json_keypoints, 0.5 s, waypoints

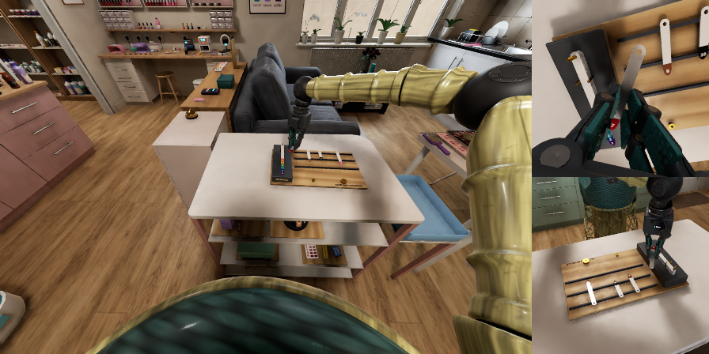R 821 68 114, -12 4 -99, -33 -95 0, 13. Camera 129 20 578, 69 18 -70, 26 -97 0
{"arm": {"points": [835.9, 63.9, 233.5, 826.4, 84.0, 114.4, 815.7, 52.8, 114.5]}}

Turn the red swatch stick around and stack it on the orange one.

{"arm": {"points": [826.4, 121.0, 230.9, 808.4, 130.9, 111.9, 813.4, 104.7, 111.9]}}
